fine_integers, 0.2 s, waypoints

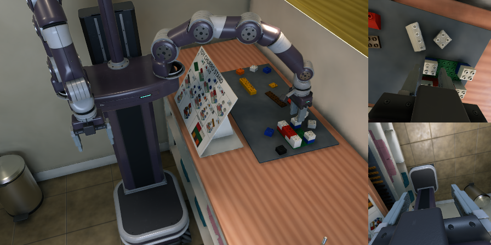R 323 -134 224, 0 0 -100, 0 -100 0, 94. L 276 676 76, 1 6 -100, 100 3 1, 43. Base. Camera 1152 -14 975, -73 17 -66, 27 96 -6
32297,-13416,22376,31397,1,-36,9400,27611,67590,7561,-21572,-22290,-737,4331,0,0,0

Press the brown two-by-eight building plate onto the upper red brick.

32282,-13468,22368,31403,0,-36,9400,25537,67753,8679,-23179,-20683,-574,4331,10,-18,-1
